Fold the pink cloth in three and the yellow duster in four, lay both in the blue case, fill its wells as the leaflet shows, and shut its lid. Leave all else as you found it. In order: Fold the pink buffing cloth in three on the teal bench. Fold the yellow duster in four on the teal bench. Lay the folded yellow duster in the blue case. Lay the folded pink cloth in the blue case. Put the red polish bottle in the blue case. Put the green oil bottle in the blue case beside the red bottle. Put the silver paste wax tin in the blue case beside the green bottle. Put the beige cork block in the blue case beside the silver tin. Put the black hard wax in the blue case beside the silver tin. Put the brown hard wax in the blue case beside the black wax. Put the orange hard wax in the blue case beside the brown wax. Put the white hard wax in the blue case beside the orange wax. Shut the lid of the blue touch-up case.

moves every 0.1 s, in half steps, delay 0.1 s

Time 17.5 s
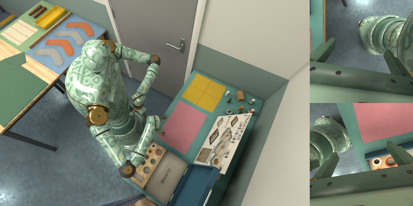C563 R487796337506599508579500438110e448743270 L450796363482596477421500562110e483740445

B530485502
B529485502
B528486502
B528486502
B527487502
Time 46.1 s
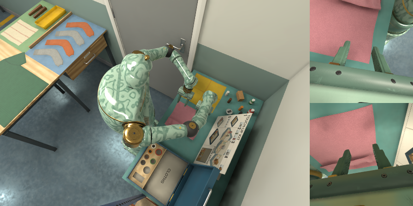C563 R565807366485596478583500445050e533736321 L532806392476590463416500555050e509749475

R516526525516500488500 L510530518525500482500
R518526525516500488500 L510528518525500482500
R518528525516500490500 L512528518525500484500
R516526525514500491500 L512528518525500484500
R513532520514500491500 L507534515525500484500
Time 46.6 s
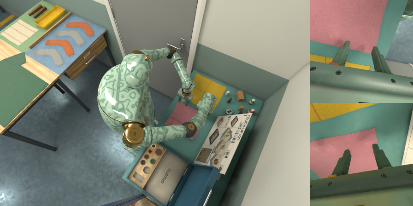C563 R570814373494600492583500445050e531741321 L536814397490598485416500555050e512749472

R509534510512500491500 L504534509522500487500
R503522503507500494500 L501522504512500491500
L500506500
R498500500
hold
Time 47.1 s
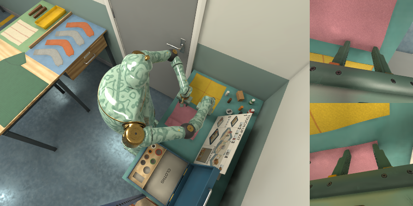C563 R572821376500600500584500445050e530745321 L537821400500600500416500555050e514751467

R500500498
R500502500 L496504501
R500506500 L495506503
R500508500 L495508503
R500508498 L495508503
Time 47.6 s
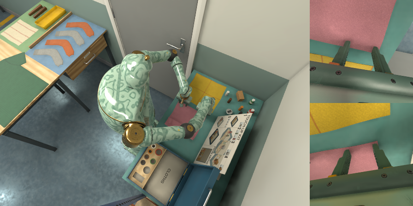C563 R572822376500600500584500445050e529745321 L537821400500600500416500555050e513752468

R500508500 L495508503
R500508500 L494506501
L496504501
hold
hold
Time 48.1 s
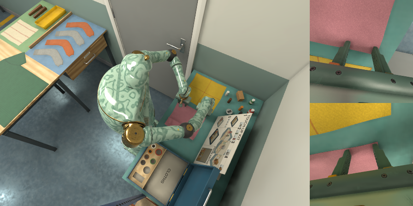C563 R572823376500600500584500445050e529746322 L535823401500600500416501555050e512753468

R495504503500500500490 L505502497500500502490
R489504507500500500490 L509504494500500500490
R491504504500500502496 L507504496500500500497
hold
hold
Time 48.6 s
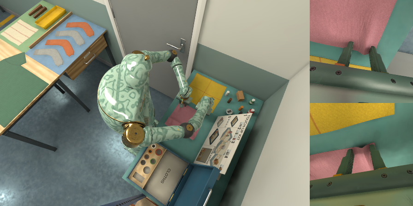C563 R571823376500600500584499445036e529746322 L537823400500600500416500555037e513753467

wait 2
R493504504502500502490 L505504497500500500490
R489504507 L511504493500500500490
R491504504500500500497 L507504496502500500497
L504504499
hold
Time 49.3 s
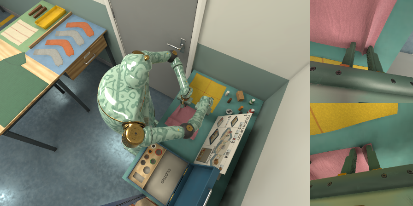C563 R570823377501600500584499445024e529746322 L538823399500600500416500555024e514753466

hold
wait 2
R493504504500500502490 L505504497500500500490
R487504507 L511504495
L507504496500500500497
hold
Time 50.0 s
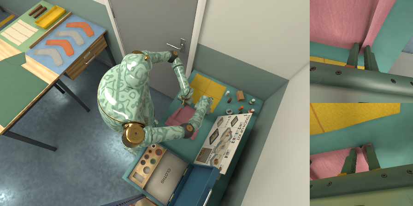C563 R569823378501600500584499445024e529746322 L539823398500600500416500555014e515753465

hold
hold
hold
R498504500500500500497
hold
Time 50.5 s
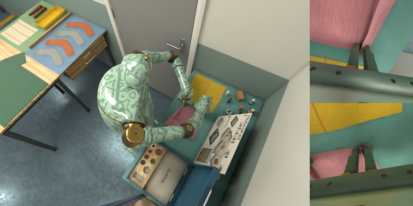C563 R568823378500600500584500445014e529746322 L539823398500600500417500555011e515753465

hold
R495504503500500502494 L505504497500500500494
R491504506500500502494 L509504496500500500494
R491502506
hold
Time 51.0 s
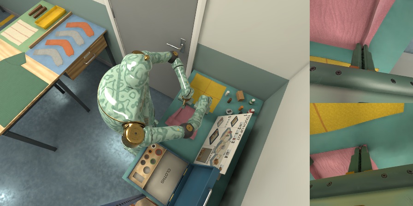C563 R568823379500600500584500445003e529746322 L540823398500600500417500555003e515753464

hold
hold
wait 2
R502484491 L489484498
R502466483 L481466496
R501458479 L480458492
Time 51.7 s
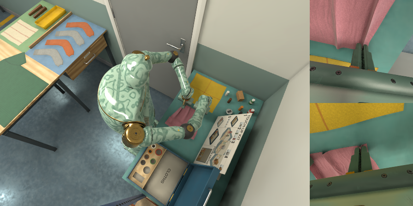C563 R568821378500600500584500445003e529746321 L539821397500600500417500555003e515752464

R496460481 L483460488
R494460483 L486460485
R494462481 L486462485
R494462481 L487462487
R494462483 L486462485
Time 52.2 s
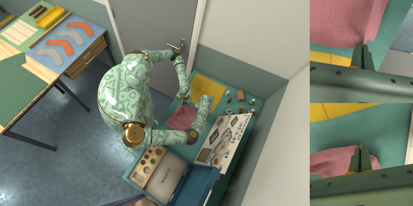C563 R567810373500600500584500445003e532740311 L535810394500600500417500555003e518747464

R494460481 L488460482
R491460479 L489460480
R489458478 L489460478
R489460478 L491460478
R491460478 L491458478
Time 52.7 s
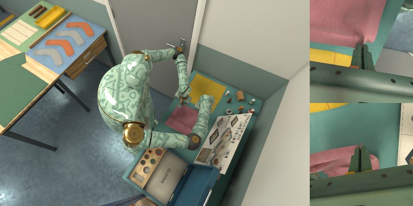C563 R565799367500600500584500445003e534734303 L532799389500600500417500555003e523740461

R491458479 L489458480
R491458479 L489460480
R489460478 L491460479
R489460478 L491458478
R491462479 L491462479
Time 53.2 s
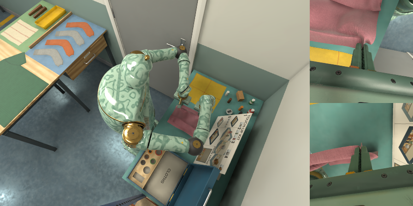C563 R562788361500600500584500445003e535727295 L529788383500600500417500555003e528732456

R493476489 L493476487
hold
R500500500
R500500500
hold
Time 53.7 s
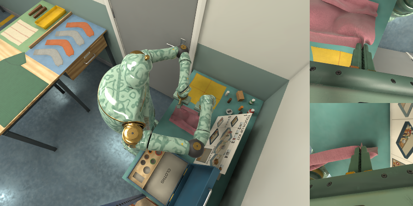C563 R561784359500600500584500445003e535723292 L528784381500600500417500555003e530728453

hold
hold
L500500502
R500498500
L500498500
hold
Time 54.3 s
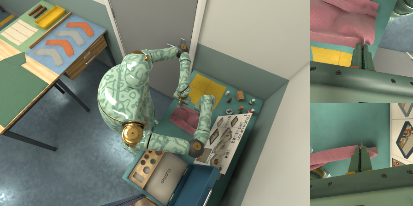C563 R561784359500600500584500445003e535723292 L528784381500600500417500555003e530728454

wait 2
R498496500 L498496500
R498486500e498478502 L498488500e500472500
R498474500e495460503 L500474500e498446500
R498460500e493452504 L500462500500500498500e494434499
R498452500e491450504 L496452499e494430499
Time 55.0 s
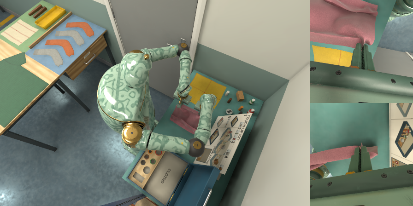C563 R561781359500600500584500445003e535719292 L529781381500600500417500555003e530722453

R500448500e491446504 L498446498e492430500
R500452500e490448502 L500450500e492434500
R498454500e492452502 L498454500e492440500
R498458500e492458502 L498460500e492448500
R500460500500500498500e492458502 L500460500e492450500
